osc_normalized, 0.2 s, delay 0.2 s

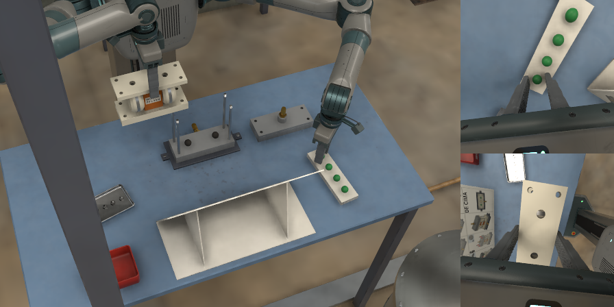R 433 -120 1210, 0 0 -100, -100 3 0, 75. L 641 346 912, 0 0 -100, 62 -78 0, 35. Base. Camera 1532 -394 2420, -53 26 -81, 39 92 3

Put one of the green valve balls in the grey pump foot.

[-0.025, -0.132, -0.247, 0.000, 0.000, 0.000, 0.22, -0.001, -0.003, 0.002, 0.000, 0.000, 0.000, 0.46, 0.000, 0.000, 0.000]
